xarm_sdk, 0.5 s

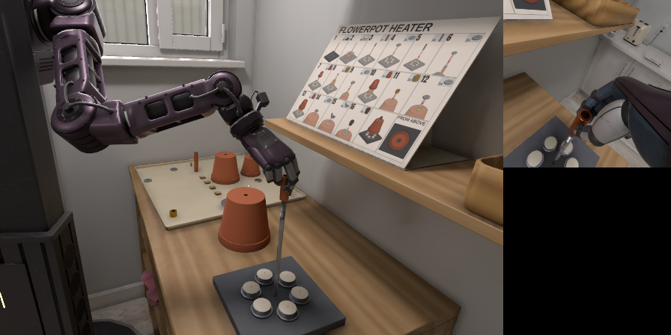R -236 -603 1079, 17 -29 -94, -83 -55 1, 10, tips 13 28 104, 20 50 105, 5 50 105, -8 36 47, -18 35 43. Base. Camera -762 -467 1319, 92 -13 -37, -12 -99 5
arm.set_servo_cartesian([-236.3, -603.1, 1078.8, 179.1, -19.5, -56.1])
arm.set_gripper_position(102)
arm.move_thumb(12.7, 27.8, 104.5)
arm.move_index(20.0, 50.4, 105.4)
arm.move_middle(5.4, 49.8, 104.6)
arm.move_ring(-8.3, 35.6, 47.2)
arm.move_little(-18.4, 35.0, 42.7)
base.move(0.0, 0.0, 0.0)

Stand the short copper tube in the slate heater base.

arm.set_servo_cartesian([-236.3, -602.5, 1068.1, 179.1, -19.5, -56.1])
arm.set_gripper_position(0)
arm.move_thumb(16.7, 45.0, 98.4)
arm.move_index(17.4, 36.4, 99.6)
arm.move_middle(5.3, 46.7, 103.4)
arm.move_ring(-8.4, 35.5, 47.3)
arm.move_little(-17.9, 34.2, 43.5)
